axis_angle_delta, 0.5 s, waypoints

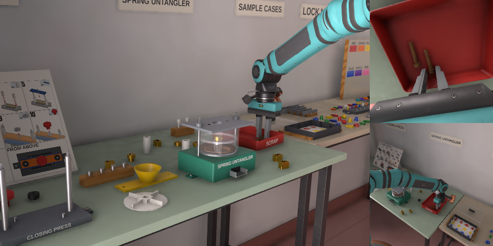R 648 -230 22, 0 1 -100, 100 4 0, 22. Camera -207 982 396, 70 -68 -23, -69 -72 2

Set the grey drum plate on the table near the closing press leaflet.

position: -0.5 1.7 7.4; rotation: -0.03 -0.06 1.00 6.7
